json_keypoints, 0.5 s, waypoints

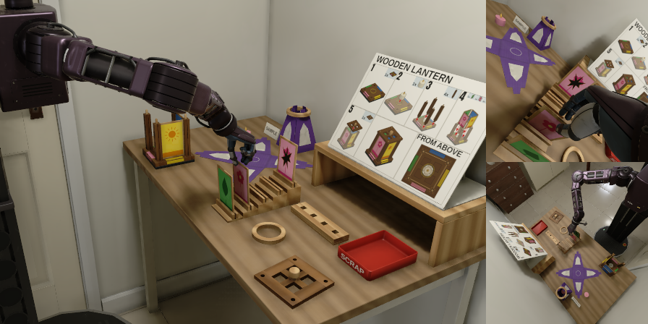R 500 -253 952, 0 0 -100, 100 -5 0, 13, tips 12 27 105, 20 52 106, 5 53 106, -8 33 55, -18 32 50. Base. Camera -144 -1269 1512, 49 76 -42, 84 -54 1
{"arm": {"points": [499.5, -253.4, 1072.3, 483.4, -252.2, 952.2, 516.5, -253.7, 952.4], "thumb": [12.3, 26.6, 104.8], "index": [20.2, 51.7, 105.9], "middle": [5.2, 52.8, 105.7], "ring": [-8.3, 33.3, 55.1], "little": [-18.1, 32.5, 50.2]}, "base": [0.0, 0.0, 0.000]}

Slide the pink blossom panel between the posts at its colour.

{"arm": {"points": [499.5, -253.3, 1053.5, 490.0, -252.2, 933.5, 510.0, -253.1, 933.6], "thumb": [12.3, 35.7, 103.9], "index": [20.4, 41.5, 105.1], "middle": [5.3, 43.0, 104.8], "ring": [-8.3, 33.4, 54.6], "little": [-17.7, 32.5, 49.8]}, "base": [0.0, -0.1, 0.000]}
